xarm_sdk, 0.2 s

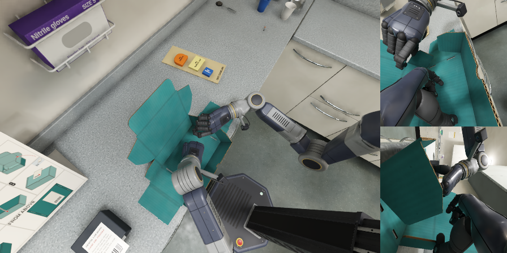R 516 -58 91, 82 30 -49, -16 94 31, 30, tips 15 16 107, 16 78 108, 6 43 74, -10 40 66, -21 39 59. L 447 31 17, 0 0 -100, -34 94 0, 49, tips 16 -3 125, 14 -90 125, 6 -44 73, -10 -41 64, -21 -39 58. Base. Camera 410 200 694, 18 -37 -91, -83 -55 6
right.set_servo_cartesian([516.2, -58.5, 90.9, 147.3, 54.4, 162.0])
right.set_gripper_position(262)
right.move_thumb(15.5, 16.3, 106.9)
right.move_index(15.8, 78.4, 107.6)
right.move_middle(5.9, 43.5, 74.1)
right.move_ring(-9.8, 40.4, 65.7)
right.move_little(-21.4, 39.2, 59.2)
left.set_servo_cartesian([446.8, 31.1, 16.7, -180.0, 0.3, -160.2])
left.set_gripper_position(430)
left.move_thumb(15.7, -3.0, 124.7)
left.move_index(14.4, -89.7, 125.2)
left.move_middle(6.1, -43.5, 72.9)
left.move_ring(-10.0, -40.5, 64.2)
left.move_little(-21.2, -39.4, 57.9)
base.move(0.0, 0.0, 0.0)

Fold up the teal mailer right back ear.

right.set_servo_cartesian([519.6, -57.5, 85.4, 147.1, 53.3, 161.8])
right.set_gripper_position(272)
right.move_thumb(22.5, 14.6, 106.8)
right.move_index(15.6, 78.4, 107.5)
right.move_middle(6.3, 43.5, 73.9)
right.move_ring(-9.8, 40.4, 65.8)
right.move_little(-21.2, 39.1, 59.3)
left.set_servo_cartesian([446.0, 31.8, 6.6, -180.3, -0.2, -160.4])
left.set_gripper_position(449)
left.move_thumb(14.6, -1.8, 124.7)
left.move_index(14.7, -90.7, 125.3)
left.move_middle(6.1, -43.5, 73.0)
left.move_ring(-10.1, -40.6, 64.3)
left.move_little(-21.5, -39.3, 57.3)
base.move(0.1, 0.1, 0.0)
